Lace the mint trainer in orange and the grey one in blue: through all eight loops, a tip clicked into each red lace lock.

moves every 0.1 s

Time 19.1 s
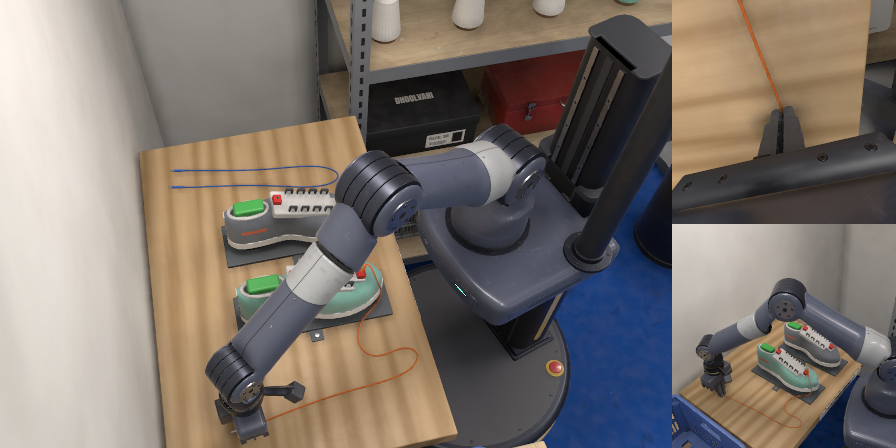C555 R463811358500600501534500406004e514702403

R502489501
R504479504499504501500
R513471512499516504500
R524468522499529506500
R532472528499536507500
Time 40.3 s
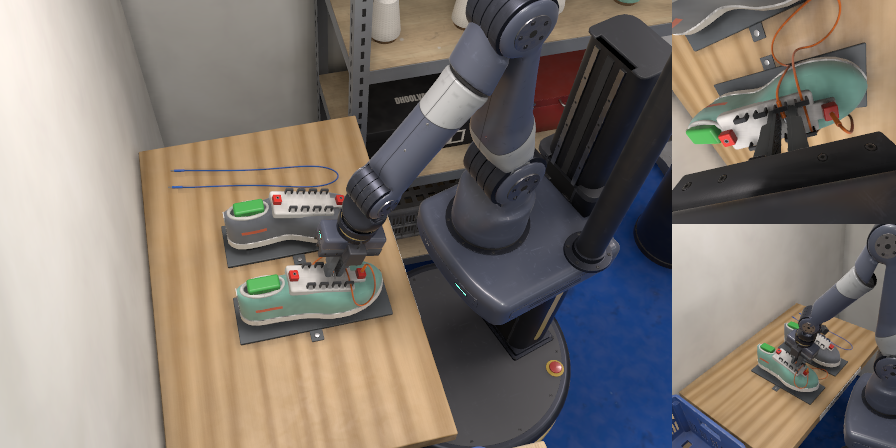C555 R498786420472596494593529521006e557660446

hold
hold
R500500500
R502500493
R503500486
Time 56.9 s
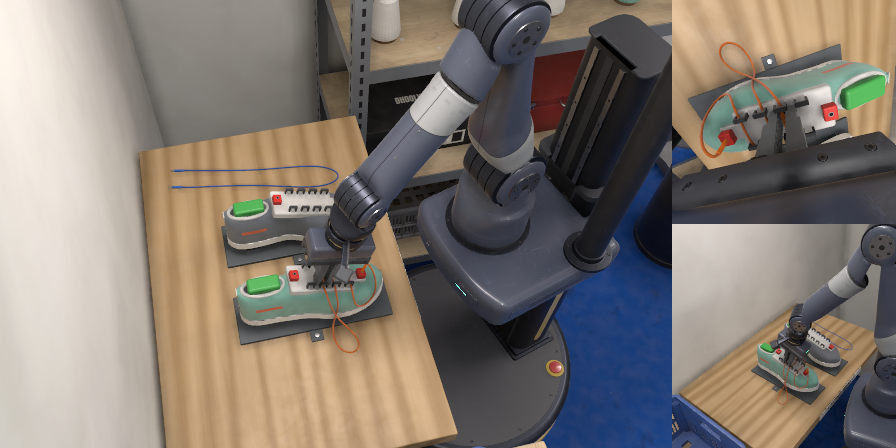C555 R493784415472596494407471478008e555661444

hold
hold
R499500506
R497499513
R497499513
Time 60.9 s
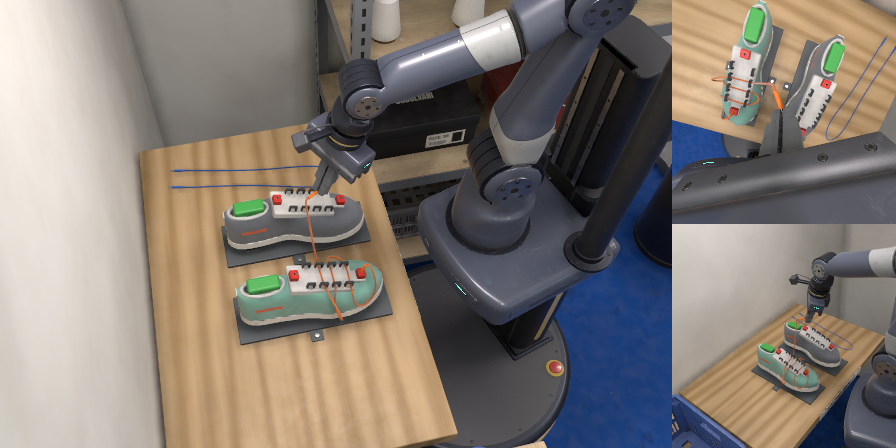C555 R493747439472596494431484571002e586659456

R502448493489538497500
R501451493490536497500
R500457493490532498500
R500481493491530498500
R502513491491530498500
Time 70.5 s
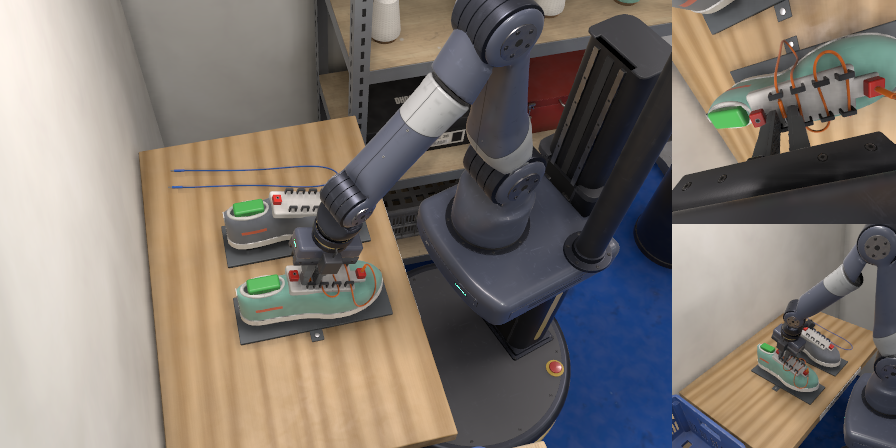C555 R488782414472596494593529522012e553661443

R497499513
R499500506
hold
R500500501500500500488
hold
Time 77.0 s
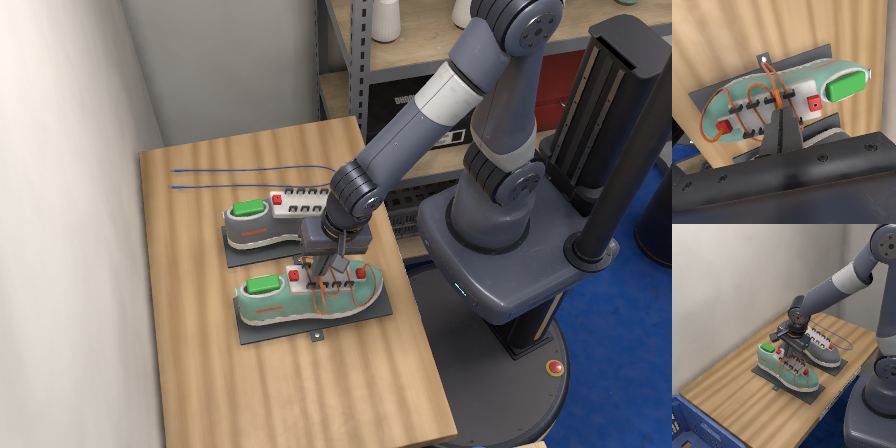C555 R492778416472596494407471478002e559660446

hold
hold
R499502501
R498505501499500500500
R498507501
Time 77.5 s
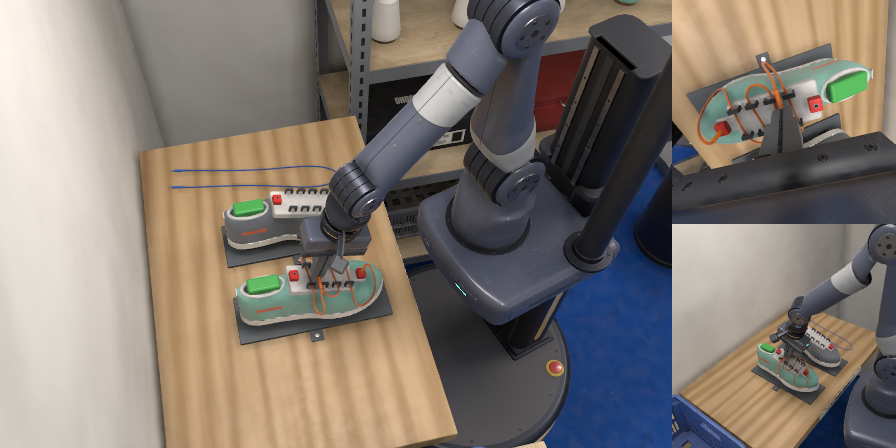C555 R491779416472596494407471478002e558660446

R498507500
R498507500
R498506500
hold
R500501501500500500510
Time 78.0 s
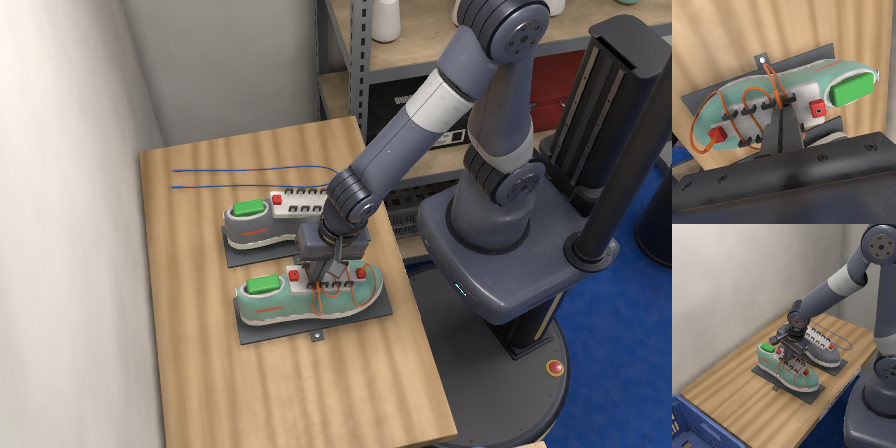C555 R490782416472596494407471478002e555661444

hold
R500500500
hold
R500499500
R502493501
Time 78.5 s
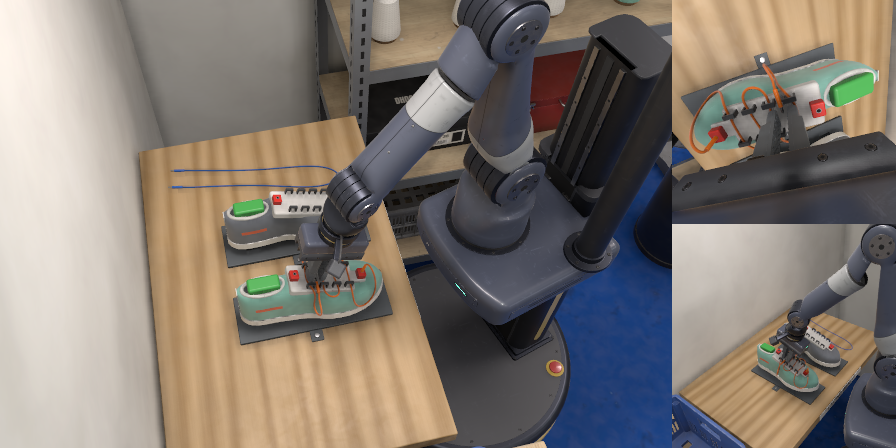C555 R491782416472596494407471478012e555661444

R504486501501500500500
R505489498509503502500
R504496494519506504500
R502499491524508505500
R502500489528509507500
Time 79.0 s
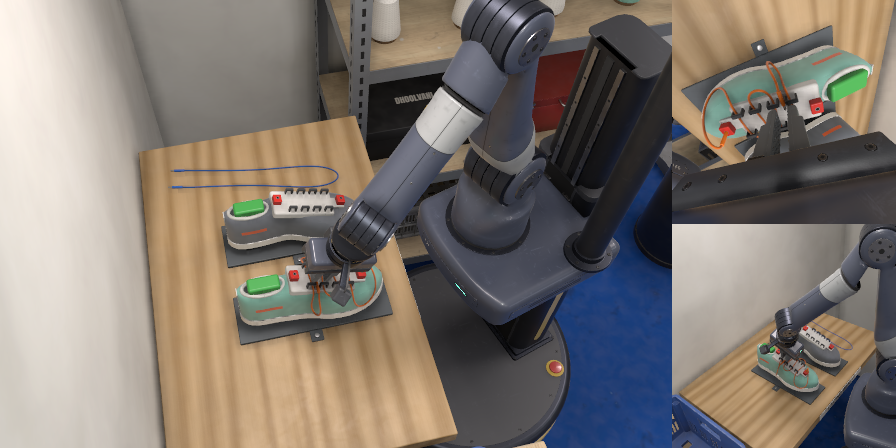C555 R492778413467592523407472478012e555661439

R502502488533510508500
R501504488532510508500
R501505491526509507500
R501503496516506504500
R501501500
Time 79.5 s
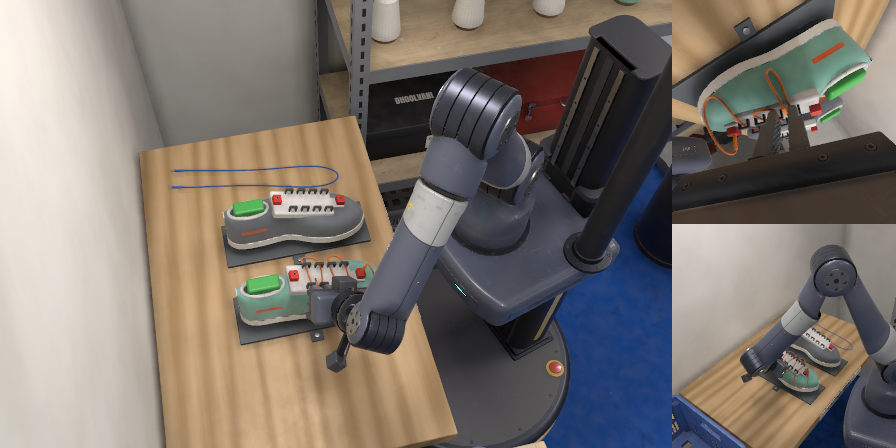C555 R493780408464567565407471478012e544673413

hold
hold
R500500501500500500500
hold
R499501501
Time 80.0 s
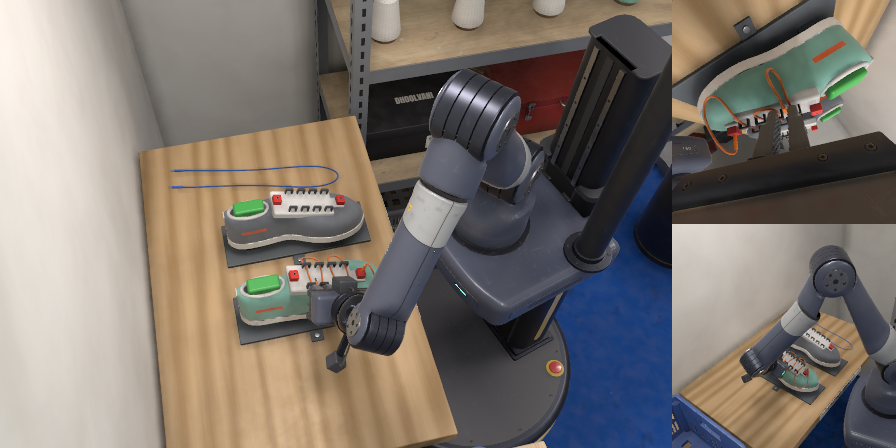C555 R493780408464567565407471478012e544673413

R497503501
R496505502
R497507502
R498506502
hold
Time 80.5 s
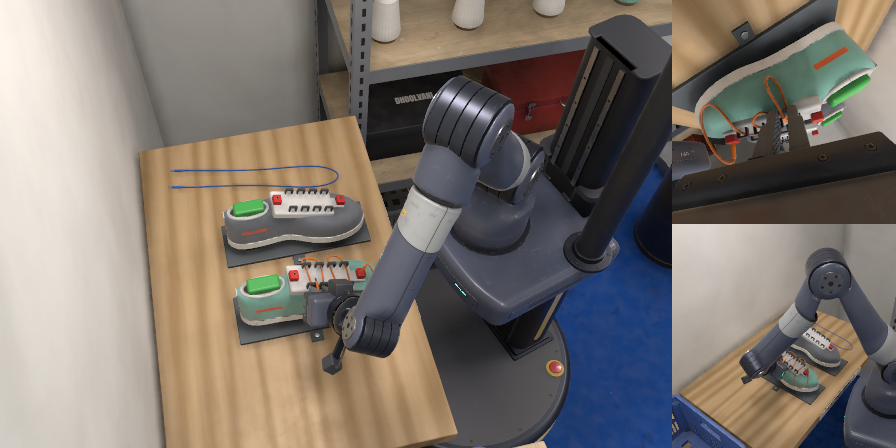C555 R491783409464567565407471479012e542675411

R500500501500499500494
R500500501500499500494
R500500501500500500495
hold
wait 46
R501498501
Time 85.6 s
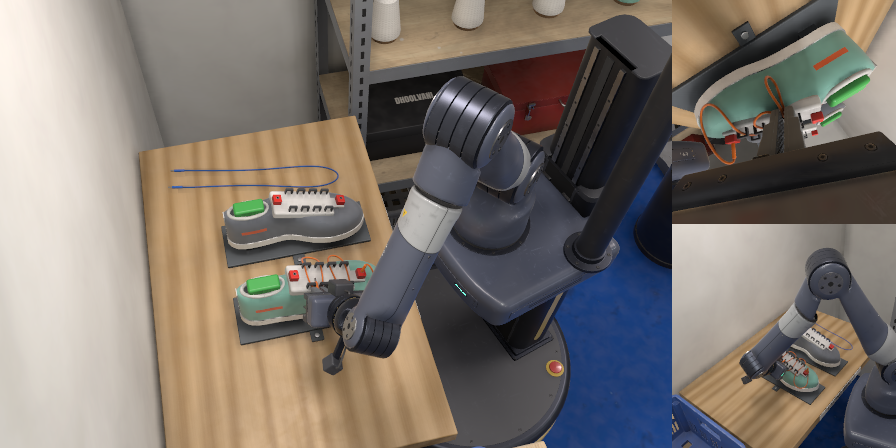C555 R491783408464567565407471478005e542675411

R502492500
R503487500498500495500
R503485500495502484500
R501485501492503474500
R498487500491504467500
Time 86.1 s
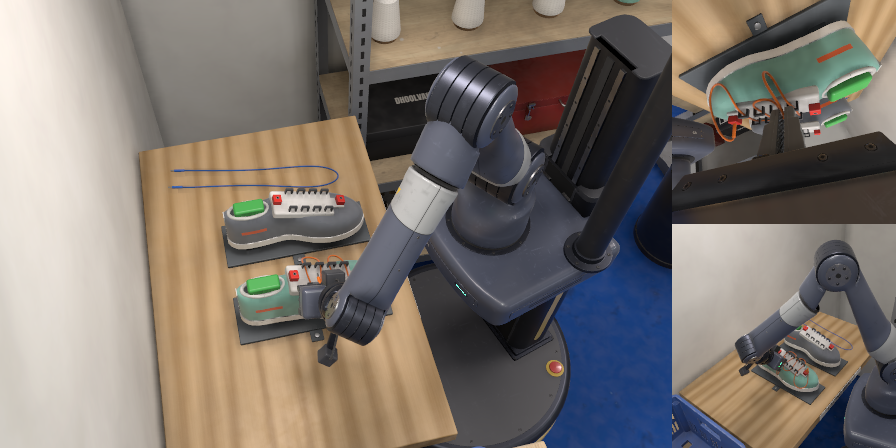C555 R492777408481577561402490482005e542671418

R497487500487503466500
R495487501480500469500
R494487503474498473500
R492488504470498475500
R491489505468498481500
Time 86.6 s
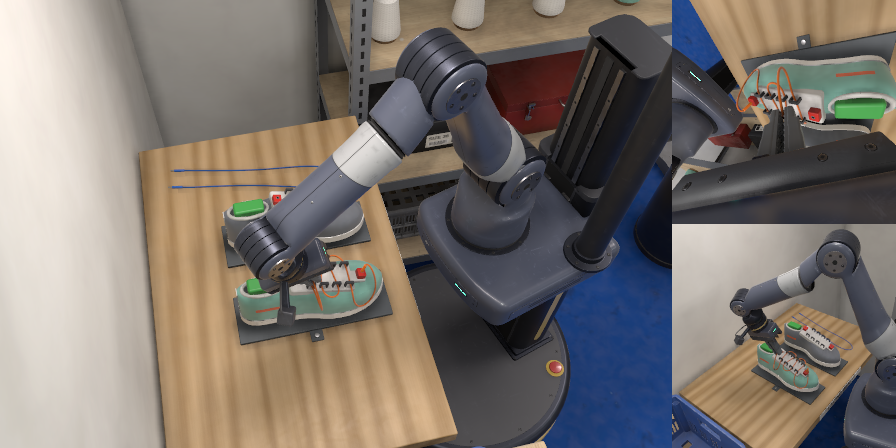C555 R490770408530591527410537475005e533671430

R492490506464497490500
R494490507462497498500
R495492508463497503500
R494494508463497508500
R496496508465498515500
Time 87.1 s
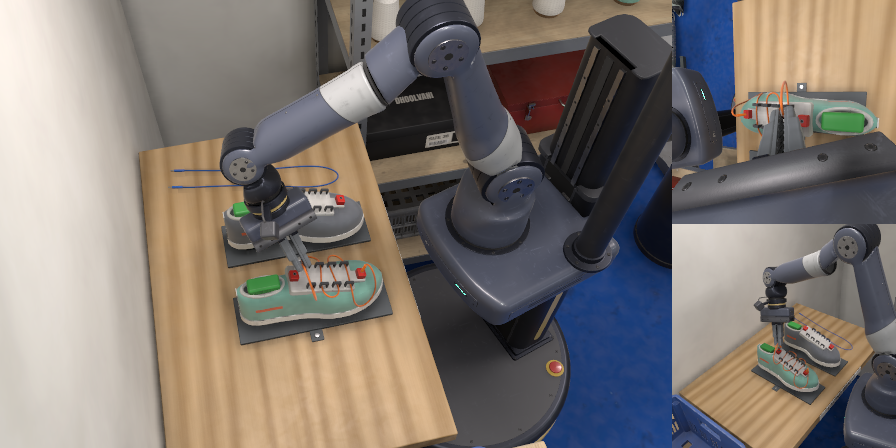C555 R486766412534588466414514450005e534667446

R497498508470500519500
R497502506475501518500
R497504504482501513500
hold
R500501501498500502500
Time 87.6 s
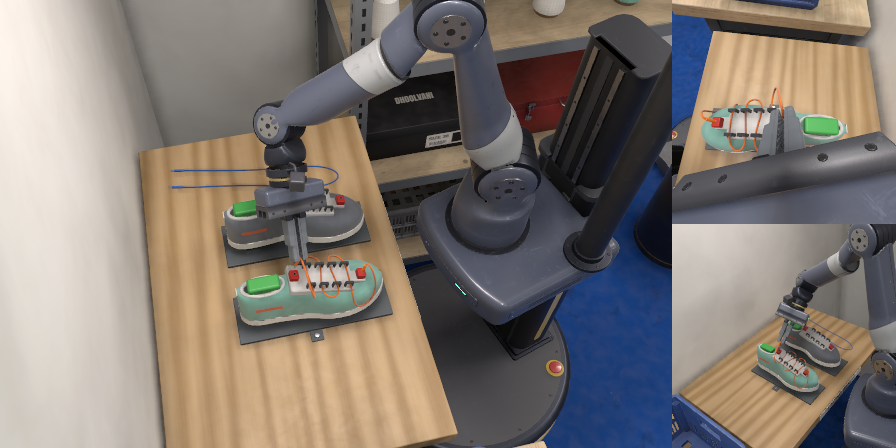C555 R484767415512573433415472454005e538665454

hold
R501500500
hold
hold
R502500499
hold
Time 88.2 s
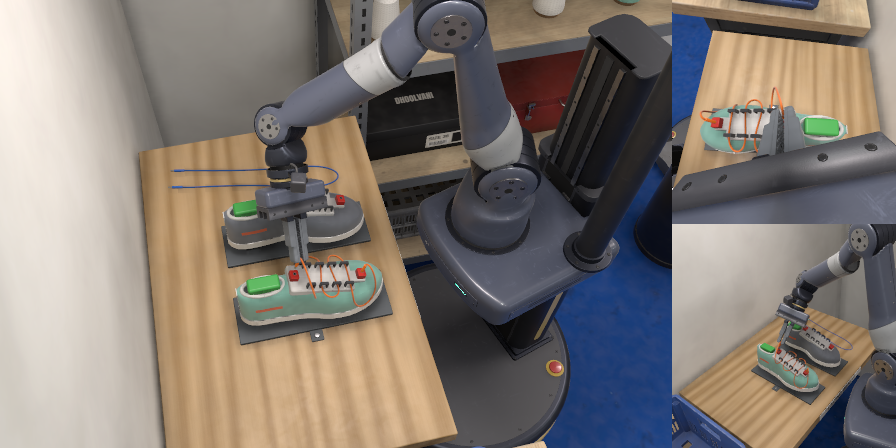C555 R485767414512573433416472454005e538665454

hold
hold
R501503500
R501507499
R500508499
R499507500
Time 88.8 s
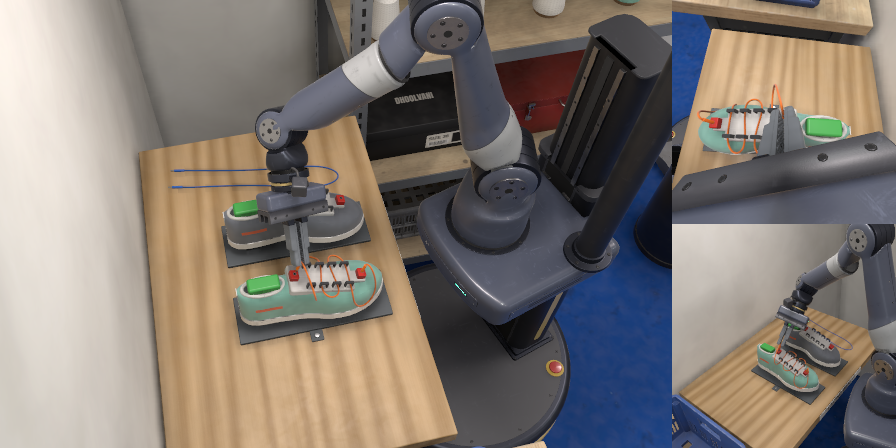C555 R485769414512573433416472454005e537666454

R498506500
R498505500
R499502500500500500490
R500501500
hold
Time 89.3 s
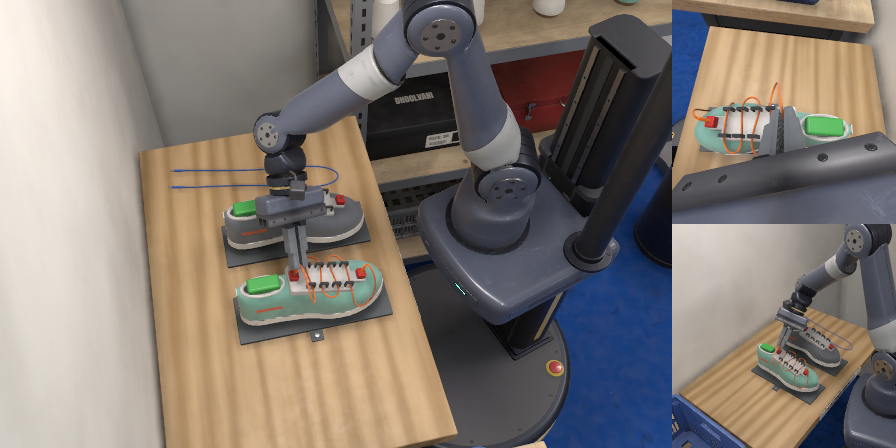C555 R484771414512573433416472454005e535667454

hold
hold
hold
hold
R500503500
R499505500
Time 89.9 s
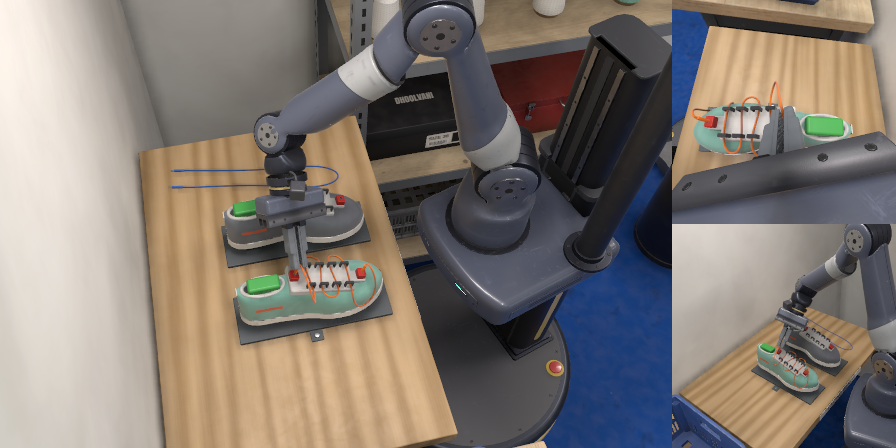C555 R484772414512573433416472454004e534667454

R498507500
R498508500
R499506500500500500500
hold
hold
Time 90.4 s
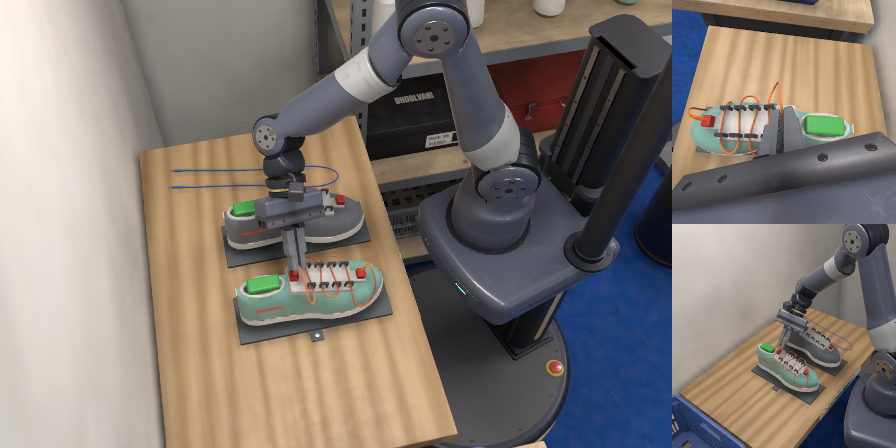C555 R484773414513572432416472454004e532668454

hold
R500501500
R501499500
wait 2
R501500500
R500501500500500500512
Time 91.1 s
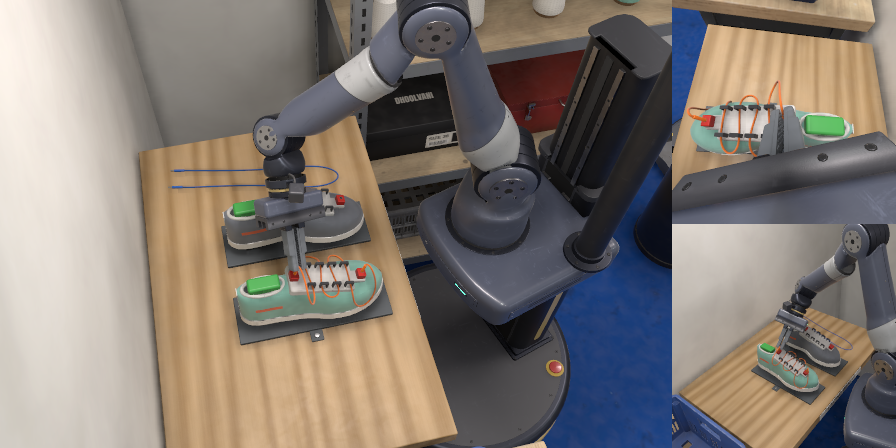C555 R484773414512573433416472454004e533667454

hold
hold
hold
R500498502500500500508
R499488510501503499500
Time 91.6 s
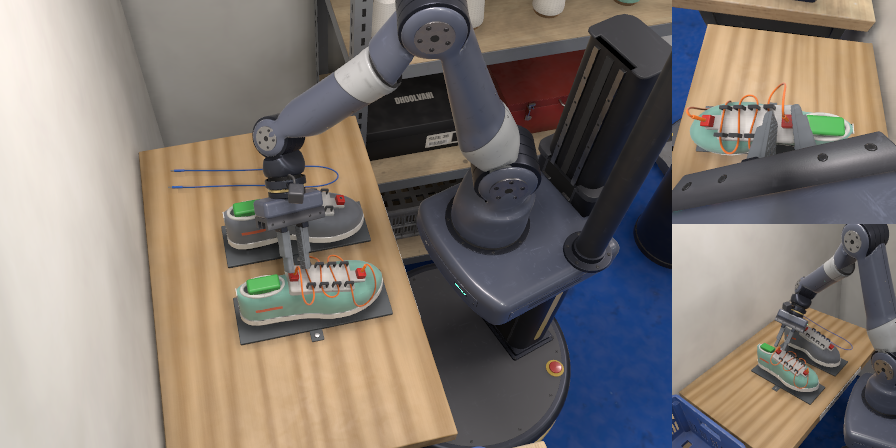C555 R483773414512573433416472454024e533667454

R494478520502508498500
R480481532504517496500
R465490541506525494500
R457497545507529493500
R456500546507529492500
